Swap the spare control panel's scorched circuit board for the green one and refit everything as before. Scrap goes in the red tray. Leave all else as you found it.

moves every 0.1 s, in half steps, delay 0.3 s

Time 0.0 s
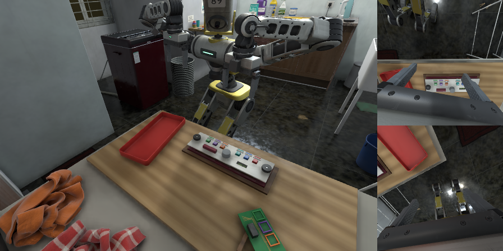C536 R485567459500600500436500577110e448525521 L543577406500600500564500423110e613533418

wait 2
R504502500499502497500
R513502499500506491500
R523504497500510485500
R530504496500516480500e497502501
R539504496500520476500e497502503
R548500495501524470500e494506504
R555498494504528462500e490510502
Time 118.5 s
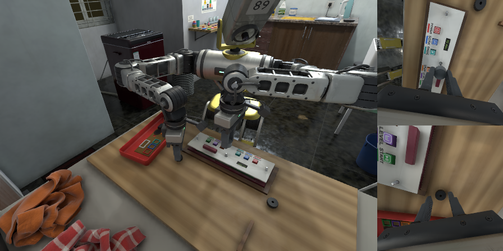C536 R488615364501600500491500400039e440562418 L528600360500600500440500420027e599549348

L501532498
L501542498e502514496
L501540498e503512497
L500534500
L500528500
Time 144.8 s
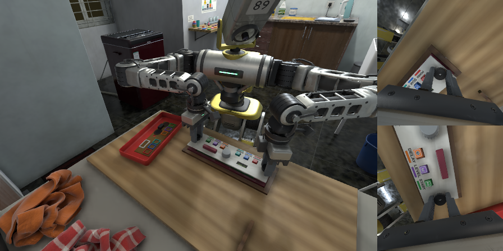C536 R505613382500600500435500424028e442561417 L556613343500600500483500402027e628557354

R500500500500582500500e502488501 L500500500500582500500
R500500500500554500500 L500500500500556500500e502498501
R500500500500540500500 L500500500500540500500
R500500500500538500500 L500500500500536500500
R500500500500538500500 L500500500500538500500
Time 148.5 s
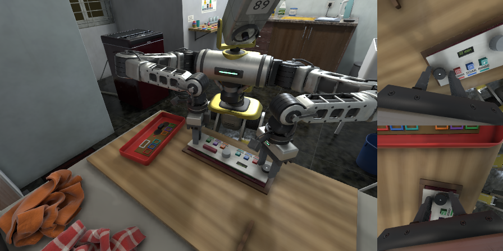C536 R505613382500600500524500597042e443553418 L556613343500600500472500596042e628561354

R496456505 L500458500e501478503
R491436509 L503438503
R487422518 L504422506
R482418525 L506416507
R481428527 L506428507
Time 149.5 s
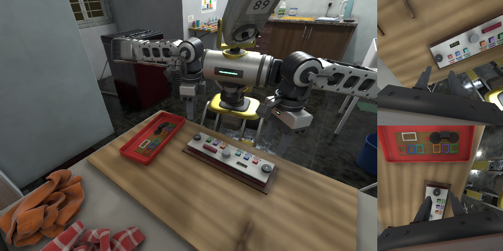C536 R500588388500600500525500597042e440543425 L558589345500600500473500596042e627552355

hold
hold
hold
hold
hold
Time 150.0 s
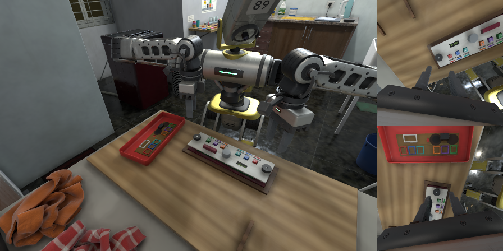C536 R500587388500600500525500597042e439542426 L558588345500600500473500596042e627551355

hold
hold
hold
hold
hold
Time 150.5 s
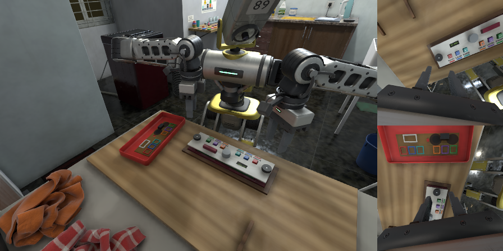C536 R500588388500600500525500597042e439542426 L558588345500600500473500596042e627551355

done
